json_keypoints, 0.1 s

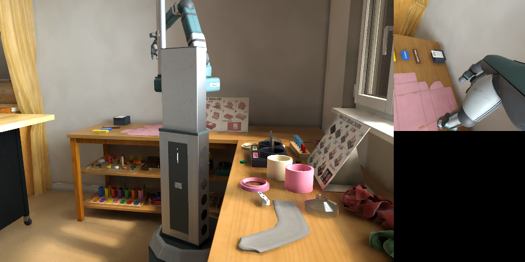R 321 556 1331, -1 1 -100, 46 89 1, 51, tips 15 2 124, 15 91 125, 6 43 74. Base. Camera -1465 -986 1224, 82 54 -19, 55 -84 -1
{"arm": {"points": [322.5, 554.9, 1451.4, 305.1, 524.9, 1331.3, 337.8, 587.5, 1331.6], "thumb": [15.4, 1.7, 124.4], "index": [15.3, 91.1, 125.2], "middle": [6.2, 43.5, 74.2]}, "base": [0.0, 0.0, 0.000]}

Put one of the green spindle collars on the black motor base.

{"arm": {"points": [365.0, 524.6, 1437.2, 348.4, 503.7, 1317.2, 377.8, 548.8, 1317.3], "thumb": [15.4, 14.7, 124.4], "index": [15.3, 78.1, 125.2], "middle": [6.1, 44.0, 74.0]}, "base": [-0.1, 0.0, 0.001]}
